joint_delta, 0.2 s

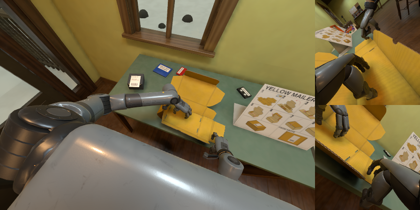R joints -21 65 -49 122 -33 -47 96, 339 -248 19, 11 -1 -99, 99 -8 11, 27, tips 17 17 108, 27 76 109, 6 44 75, -13 40 67. L joints 31 33 -58 98 65 -53 -38, 457 -16 28, 0 -2 -100, 0 100 -2, 64, tips 17 -7 124, 27 -86 125, 6 -87 125, -16 -87 121. Torso joints 737. Base. Head 21 60. Camera 112 24 695, 46 18 -87, 36 -93 0

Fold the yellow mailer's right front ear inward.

R500501500500501500500501t500500500i500499500m500500500r500500499 L501500501499502499499501t500500500i500500500m500500500r500500500 B500500500
